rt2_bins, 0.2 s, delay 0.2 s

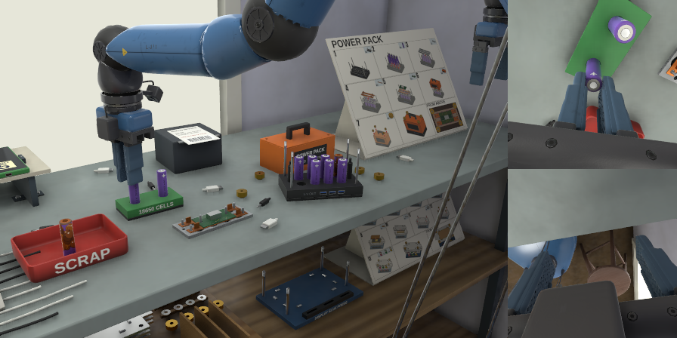R 351 -443 189, 0 0 -100, 0 -100 0, 94. L 550 363 74, 0 -1 -100, -97 -26 0, 17. Base. Camera -272 706 417, 75 -56 -36, -60 -80 0

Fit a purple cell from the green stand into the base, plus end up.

0 128 128 128 128 128 128 0 124 118 158 128 128 128 223 128 128 128
